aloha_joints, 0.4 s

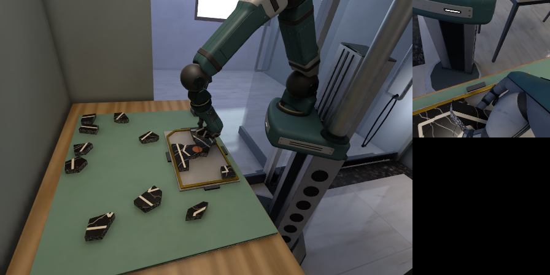R joints -40 27 110 63 -113, 369 209 92, 30 -47 -83, -86 25 -45, 23, tips 15 20 124, 15 72 125, 6 45 63. Torso joints 629. Base. Camera 261 866 515, 13 -82 -56, -97 -23 11
[-0.694, 0.473, 1.926, 1.107, -1.966, 0.24, 0.015, 0.020, 0.124, 0.015, 0.072, 0.125, 0.006, 0.045, 0.063, 0.629, 0.000, 0.000, 0.000]

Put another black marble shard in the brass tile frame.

[-0.793, 0.531, 1.916, 1.241, -2.361, 0.08, 0.015, 0.031, 0.122, 0.016, 0.063, 0.123, 0.006, 0.045, 0.063, 0.629, 0.000, 0.000, 0.000]
